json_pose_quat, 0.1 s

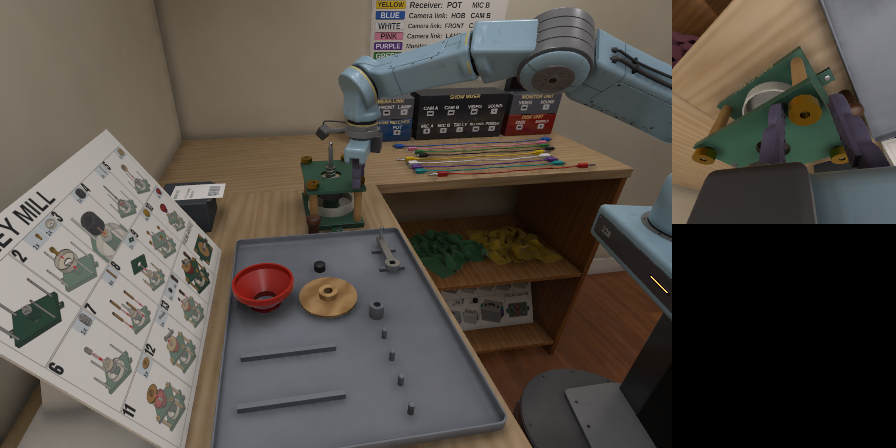R 727 -75 119, 0 0 -100, 14 99 0, 39. Camera 710 713 451, 8 -86 -50, -100 -9 0
{"arm": {"position": [0.727, -0.075, 0.119], "rotation": [0.001, -0.071, -0.998, 0.002], "gripper": 0.039}}

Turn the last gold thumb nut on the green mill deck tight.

{"arm": {"position": [0.735, -0.075, 0.120], "rotation": [0.000, 0.173, -0.985, 0.002]}}
